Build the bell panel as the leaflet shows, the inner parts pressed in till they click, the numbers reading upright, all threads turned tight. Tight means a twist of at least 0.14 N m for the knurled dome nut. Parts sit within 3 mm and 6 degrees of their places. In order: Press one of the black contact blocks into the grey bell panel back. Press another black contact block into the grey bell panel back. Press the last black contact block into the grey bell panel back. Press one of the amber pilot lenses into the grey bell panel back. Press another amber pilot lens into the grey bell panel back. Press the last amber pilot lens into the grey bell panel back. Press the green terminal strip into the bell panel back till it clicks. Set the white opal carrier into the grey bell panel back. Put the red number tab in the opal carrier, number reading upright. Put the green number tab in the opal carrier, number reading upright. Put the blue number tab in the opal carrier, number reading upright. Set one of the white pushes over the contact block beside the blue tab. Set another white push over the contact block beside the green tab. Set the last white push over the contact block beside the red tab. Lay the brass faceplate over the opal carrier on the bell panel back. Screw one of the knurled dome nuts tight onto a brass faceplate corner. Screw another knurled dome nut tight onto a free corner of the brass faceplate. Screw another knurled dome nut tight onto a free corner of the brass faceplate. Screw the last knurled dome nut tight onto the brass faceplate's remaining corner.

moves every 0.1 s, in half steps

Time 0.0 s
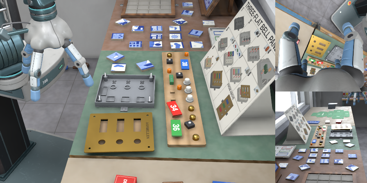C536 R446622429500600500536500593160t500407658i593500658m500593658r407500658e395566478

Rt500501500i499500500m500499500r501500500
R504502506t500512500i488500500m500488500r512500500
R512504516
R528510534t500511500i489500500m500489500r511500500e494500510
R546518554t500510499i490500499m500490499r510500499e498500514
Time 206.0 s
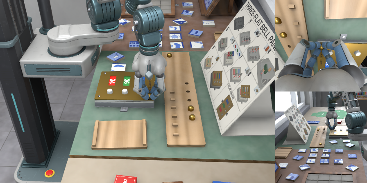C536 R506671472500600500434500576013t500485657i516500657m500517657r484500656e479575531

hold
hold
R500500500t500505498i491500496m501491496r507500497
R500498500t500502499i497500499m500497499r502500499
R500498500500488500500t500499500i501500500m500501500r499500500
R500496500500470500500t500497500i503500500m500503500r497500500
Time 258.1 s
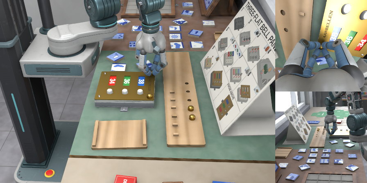C536 R509671507500600500418500558013t500484656i516500656m500515657r484500656e472568556

R500498500500488500500t500497500i503500500m500503500r497500500
R500498500500472500500t500496500i504500500m500503500r497500500
R500498500500436500500i503500500m500503500r497500500
R500498500500400500500i503500500m500504500r497500500
R502500500500384500500t500498501i503500501r497500501e502502502
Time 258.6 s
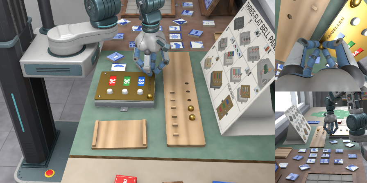C536 R509670507500600500401500516021t500480656i519500656m500519657r480500657e472567556

R500500498500382500500m500503500
R500500500500382500500t500498501i502500501
R500500498500382500500r499500500
R500500500500382500500r499500500
R500500500500382500500
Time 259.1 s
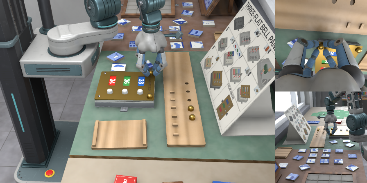C536 R509670507500600500441500419025t500478657i522500657m500522657r478500657e472567556

R500500500500382500500
R500500500502382500500
R500500500502382500500
R500500500500382500500
R500500500500382500500
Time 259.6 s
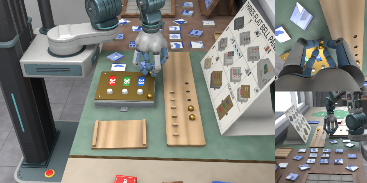C536 R509671507500600500545500411026t500478657i522500657m500522657r478500657e471567555

R500500500500382500500
R500500500500382500500
R500500500500382500500e500500502
R500500500500382500500
R500500500500382500500
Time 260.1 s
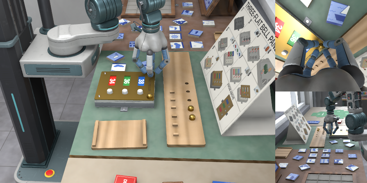C536 R509671507500600500600500499026t500478658i522500657m500522657r478500657e471567554

R500498500500382500500
R500500500500382500500
R500500500500382500500
R500500500500382500500
R500500500500382500500
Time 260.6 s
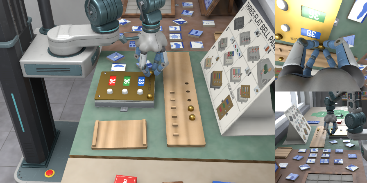C536 R509670507500600500547500588026t500478658i522500657m500522657r478500657e469566553

R500500500500382500500
R500504500500382500500e496500494
R500506500500390500500
R500504500500430500500
hold
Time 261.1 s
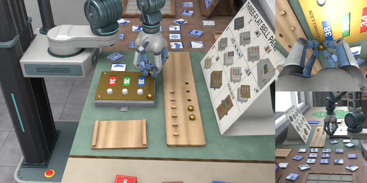C536 R509671507500600500455500589026t500478658i522500657m500522657r478500657e468566550

hold
R500500502
Rt500505500i495500500m500495500r505500500
R500500500500500500500
Rt500505500r505500500
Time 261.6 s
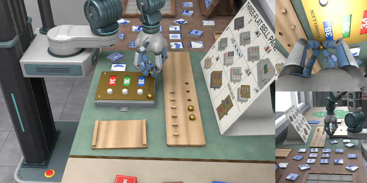C536 R509671507500600500454500589019t500481658i519500657m500519657r481500657e468566550

Rt500505500i495500500m500495500r505500500
Rt500505500i499500500m500495500r505500500
Rt500508496i489500494m500489494r511500494
R500502500t500522485i466500476m500467476r533500476
Rt500534472i452500455m500452454r548500454
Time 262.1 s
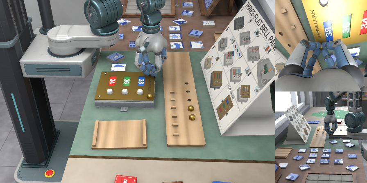C536 R509671507500600500454500589008t500488655i513500655m500514656r487500656e468566550

R500502500500502500500t500535471i451500452m500451451r549500451
R500510500500512500500t500527478i458500460m500458460r541500460
R500510500500528500500t500527478i458500459m500458459r542500459
R500510500500564500500t500528478i457500458m500457458r542500458
R500510500502596500500t500528477i457500456m500457456r543500456
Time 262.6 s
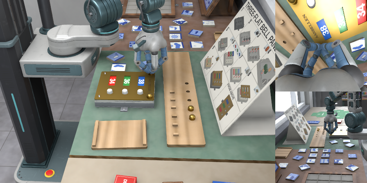C536 R509670507500600499486501599001t500491653i510500654m500511654r490500654e468566551

R500510500502612500500
R500512500500618502500t500529475i456500454m500456454r544500454
R500512500500618502500
R500512500500618500500
R500512500500618500500
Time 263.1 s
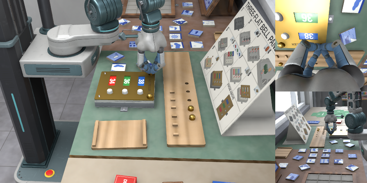C536 R509670507500600499580500560001t500491653i510500654m500511654r490500654e469566553

R500512500502618500500
R502512500502616500500
R502512500500616502500
R502512500500618502500
R500512500500618500500
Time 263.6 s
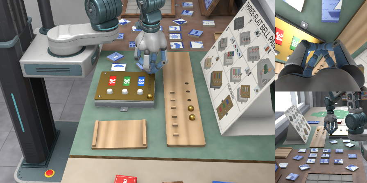C536 R509670507500600500591500459001t500491653i510500654m500511654r490500654e471567554

R500512498500616500500
R500512498502616500500
R500512498502618500500
R500512498500618500500
R500512498500618500500
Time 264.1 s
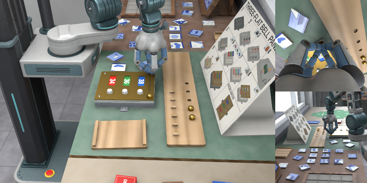C536 R509670507500600500508500400001t500491653i510500654m500511654r490500654e471567555

R500512498500618500500
R500512498500618500500
R500512498500618500500
R500512498502618500500
R500512498502614500500
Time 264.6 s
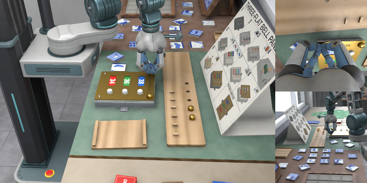C536 R509670507501600500416501446001t500491653i510500654m500511654r490500654e472567556

R500512498500596500500
R500512500500578502500
R498512500500570502500
R498512500500568500500
R498512500500568500500
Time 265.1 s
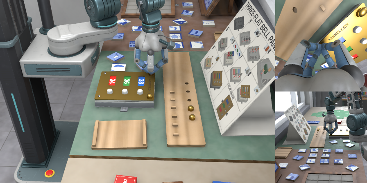C536 R509670507501600500401501512001t500491653i510500654m500511654r490500654e472568556

R498512500500568500500
R498512500500568502500
R500512500500564502500
R500512500502542500500
hold
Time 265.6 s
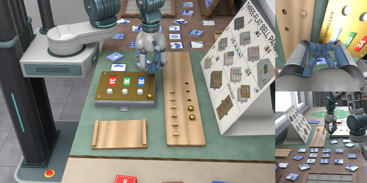C536 R509670507501600500417501556001t500491653i510500654m500510654r490500654e472568557

R502500500500498500500
hold
hold
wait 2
R502498500t500529476
R502494500t500522484i464500468m500463468r536500468
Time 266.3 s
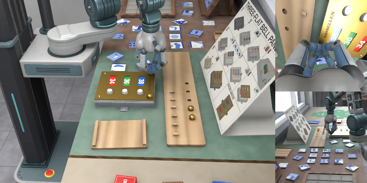C536 R509670507500600500416501555001t500491653i510500654m500511654r490500654e472568557

R500484500t500505497i486500491m500486491r514500491
R502474498500496500500t500490504i508500502m500508502r492500502
R506474490498482500500t500487505i513500504m500512504r487500504
R510490480500460500500
R516500468500430500500
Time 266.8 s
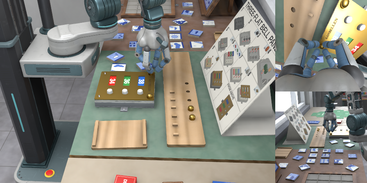C536 R511666504500600500407501536022t500479657i520500657m500520657r480500657e472567556

R522500458500406500500i503500501r497500501
R524500454500394500500
R526500450500390500500
R526500450498388500500
R526502450498388500500
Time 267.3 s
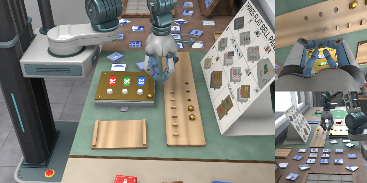C536 R518666491500600499419500441024t500478658i522500657m500521657r478500657e478569545

R524500452500390500500
R524500452500390500500
R526500452500388498500
R526502452500388498500
R526502450500390500500
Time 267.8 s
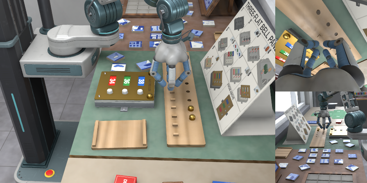C536 R525667479500600500509500400024t500478658i522500657m500521657r478500657e483572532

R526504450500390500500
R526506452500390498500
R524508452500390498500
R524508452498388500500
R526510452498388500500e520524456
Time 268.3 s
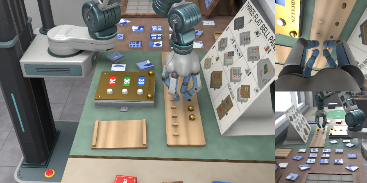C536 R532668466500600500590500456024t500478658i522500657m500521657r478500657e487577518

R526510452500390498500e520528454
R526510452500390498500
R526508450500390500500
R524506454498394500500
R518504464498418498500
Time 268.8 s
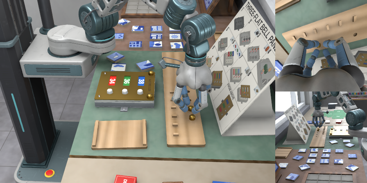C536 R539670453500600500586500551024t500478658i522500657m500521657r478500657e493584505

R512500476500444498500
R506500488500472500500
hold
hold
R500500502500500498500
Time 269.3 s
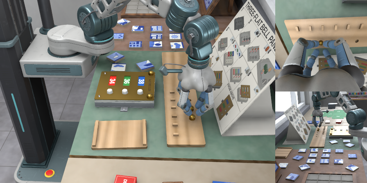C536 R540671451500600501575500566024t500478658i522500657m500521657r478500657e493586502

hold
R500500500500500500500
hold
hold
R498510500
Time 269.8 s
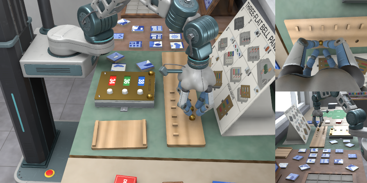C536 R540671451500600501575500566024t500478658i522500657m500521657r478500657e493586502

R498520500498500500500
R498526498
R498524498
R498520498
R500514498
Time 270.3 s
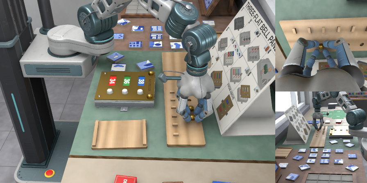C536 R539677450500600500575500566024t500478658i522500657m500521657r478500657e494587501

R500508494
R498502484
R494500468
R490500450500498500500
R487500432
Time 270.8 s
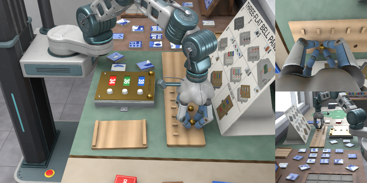C536 R538677442500600500575500567024t500478658i522500657m500522657r478500657e494591496

R487500418500498500500
R483502412500498500500
R477502416
R450500448500498498500
R428500483
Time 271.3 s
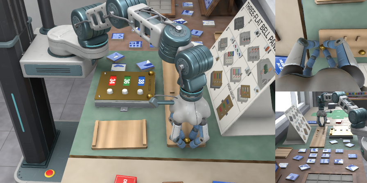C536 R530677423500600500574500568025t500478658i522500657m500522657r478500657e490601482

R426500503498498500500
R442500505
R460500502
R474500500502500500500
R494500500502500498500
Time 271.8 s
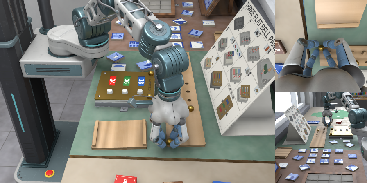C536 R518677424501600500573499569025t500478658i522500657m500522658r478500657e483592484

R506500500504500496500
R508502498506500494500
R502504498508500492500
R498502498508500492500
R498502500
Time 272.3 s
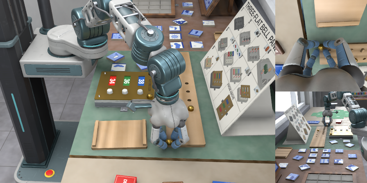C536 R519678424506600506573492568025t500478658i522500657m500522657r478500657e480594480

R498502500502500498500
hold
hold
hold
Rt500505500i495500500m500495500r505500500
hold
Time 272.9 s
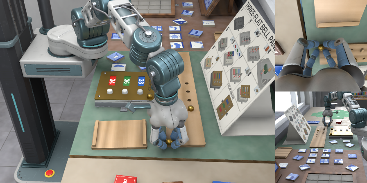C536 R519678424507600506573491568024t500479658i521500657m500521658r479500657e480595480

Rt500505500i495500500m500495500
Rt500506500i495500500m500495500r505500500
R500502500500500500500t500501500i499500500m500497500r501500500
Rt500503498i495500497m500494497r505500497
Rt500506496i491500495m500490495r509500495
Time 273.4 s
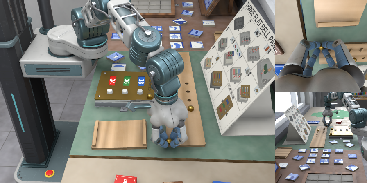C536 R519678424507600507572490568016t500483658i518500658m500518658r482500658e479595480

Rt500508495i487500493m500487493r513500493
Ri488500494r512500494
R500500498
R500488500
R496472504500498500500
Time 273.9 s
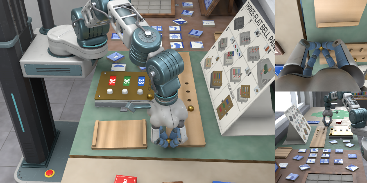C536 R519677424507600507573491568014t500485657i516500657m500517657r483500657e479594480

R482458518500494500500
R462452538500488500500
R441462557500482500500
R421480575500476500500
R409496587500472500500e465438586
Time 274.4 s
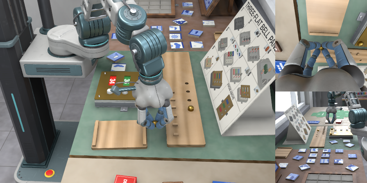C536 R506668435506600507563491577014t500485656i516500657m500517657r483500657e473580492

R405500591500470502500
R405498591500470502500
R405498589502470502500
R405500589502470502500
R405500589502470502500
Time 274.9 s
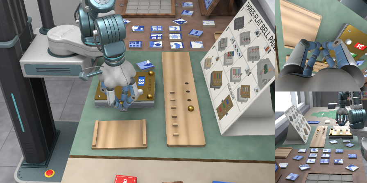C536 R481668459505600508539491591013t500485656i516500657m500517657r483500657e462568515

R413500581502474502500
R427500567502478502500
R450500546502484502500
R474500524
R490502508502498502500
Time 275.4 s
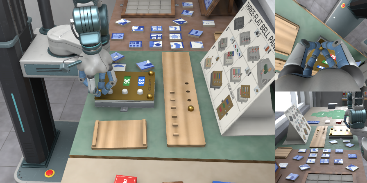C536 R464668475503600508523491597013t500485656i516500657m500517657r483500657e457566530

hold
hold
R500500498
R500502500t500506497
hold
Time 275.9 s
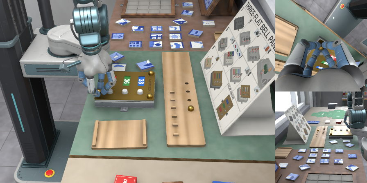C536 R464669475502600509523491597014t500485656i516500657m500517657r483500657e457566530

R500500500
hold
hold
R500504500500490500500
R498508500500480500500
R498508500500476500500
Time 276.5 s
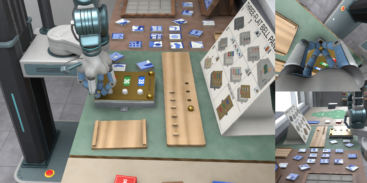C536 R464670475501600509514491599014t500484657i516500657m500517657r483500657e457566529

R500508500500480500500
R500508500500498500500
R500506500500522500500
R500504500496558502500
R502502502492588504500
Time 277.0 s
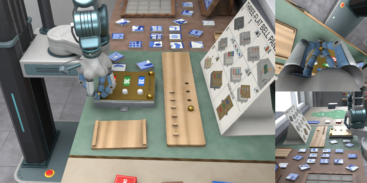C536 R464671475502600507536492593014t500484657i516500657m500517657r483500657e457566529

R502500502490604504500
R502500502492610506500
R502500500496612506500
R502500500498612506500
R502500500498612504500
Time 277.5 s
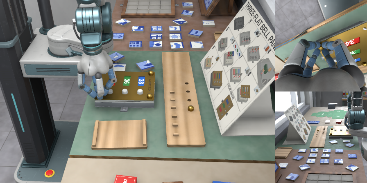C536 R464671475501600500598499517014t500484657i516500657m500516657r484500657e460566534

R502500498500614502500
R500500498500614502500
R500500498500612502500
R500500498500612500500
R500500498500612500500
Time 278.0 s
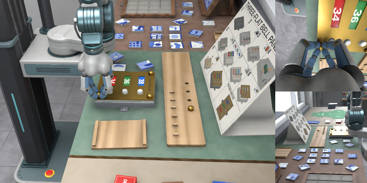C536 R464671475500600500564500423014t500484657i516500657m500516657r484500657e462566535

R500500498500612500500
R500500498500614500500
R500500498500614500500
R500500498500612500500
R500500498500612500500
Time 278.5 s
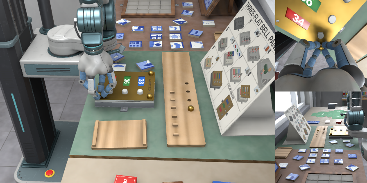C536 R464671475500600500466500406014t500484657i516500657m500516657r483500657e463566535

R500502498500612500500
R500502500500614500500
R500500500500614500500
R500500500500612500500
R500502500500612500500
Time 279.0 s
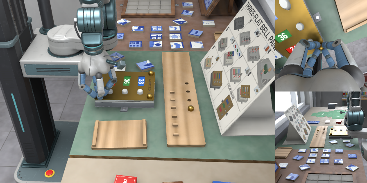C536 R464671475500600500402500482014t500484657i516500657m500516657r483500657e464566535

R500502500500612500500
R500500500500612500500
R500500500500614500500
R500502500500614500500t500507497i489499494r512499494
R500502500498612500500i489499494r512499494
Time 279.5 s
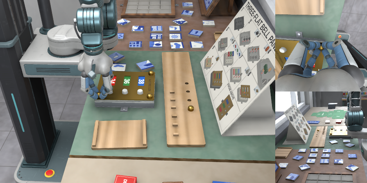C536 R464672475500600500435500576014t500484657i516500657m500516657r483500657e464567535

R500500500498604500500i489499494r512499494
R500500500500566500500i489498494r512498494
R500502500500526500500i489498494r512498494
R500502500500504500500i489498494r512498494
Ri489498495r512498494
Rt500505498i492499496m500492496r509499496
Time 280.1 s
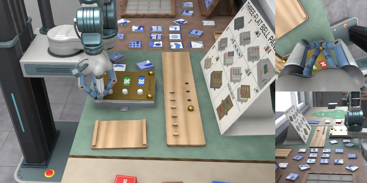C536 R464672475500600500470500595014t500484657i516500657m500516657r483500657e464567535

R500498500t500502500i497500499m500497499r503500499
R500494500500498500500t500499500i501500500m500501500r499500500
R500494500500488500500t500497500i503500500m500503500r497500500
R500494500500472500500t500497499i503500499m500503499r497500499
R500496500500436500500m500503500
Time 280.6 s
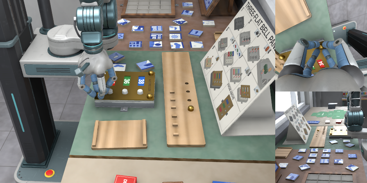C536 R464670475500600500455500590020t500480657i519500656m500519657r481500657e464567536

R500498498500402500500t500498500i502500500r498500500
R500500498500384500500i502500501r498500501
R500500500500380498500
R500500500500382498500t500499501
R500500500500382500500t500499500m500501500
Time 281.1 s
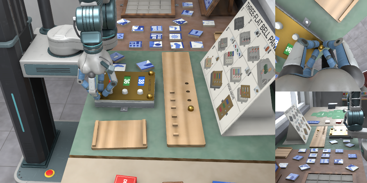C536 R464670475500600500400500505023t500479658i521500657m500521657r479500657e464566535

R500500500500382500500i501500500
R500500500500382500500
R500500500500382500500
R500500500500380500500
R500500500500380500500
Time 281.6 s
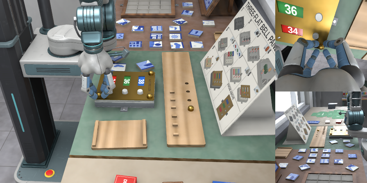C536 R464670475500600500451500413024t500478657i522500657m500522657r478500658e463566535

R500500500500382500500
R500500500500382500500
R500500500500382500500
R500500500500382500500e502500498
R500500500500382500500
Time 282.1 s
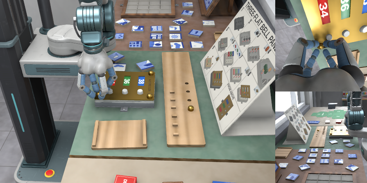C536 R464670475500600500555500417024t500478657i522500657m500522657r478500658e462566535

R500500502500380500500
R500500500500380500500
R500500500500382500500
R500500500500382500500
R500500500500382500500
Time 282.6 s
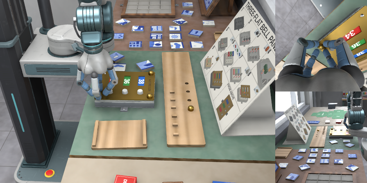C536 R464670475500600500599500512024t500478657i522500657m500522657r478500658e461566535

R500500500500382500500
R500500500500382500500
R500500500500382500500
R500500500498382500500
R500502500498390500500e496502502
